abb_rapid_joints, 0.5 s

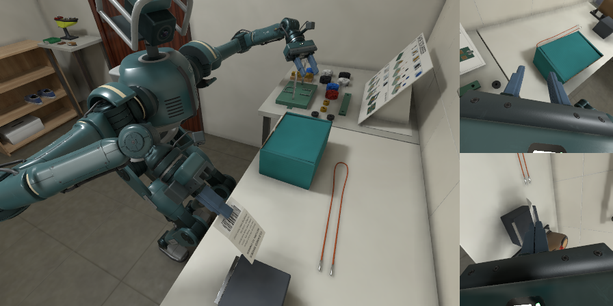R joints 105 88 -85 127 -111 64 -47, 477 -359 191, 80 3 -60, 60 2 80, 0. L joints 76 86 -54 111 -66 57 -18, 475 310 218, 61 -57 -56, -69 -73 0, 42. Torso joints 247. Base. Camera 633 -601 582, -38 67 -64, 89 46 -4
T_ROB_R: MoveAbsJ [104.7,87.8,-84.7,126.9,-111.2,64.1,-47.5], vmax, fine, tool0;
T_ROB_R: g_MoveTo 0.0;
T_ROB_L: MoveAbsJ [76.3,85.6,-54.1,111.5,-66.4,56.9,-18.4], vmax, fine, tool0;
T_ROB_L: g_MoveTo 42.2;
Set_torso [246.9];
Set_base [0.0,0.0,0.0];

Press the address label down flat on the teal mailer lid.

T_ROB_R: MoveAbsJ [108.9,66.9,-89.5,132.9,-121.4,75.8,-20.5], vmax, fine, tool0;
T_ROB_L: MoveAbsJ [76.3,85.6,-54.1,111.5,-66.3,56.9,-18.5], vmax, fine, tool0;
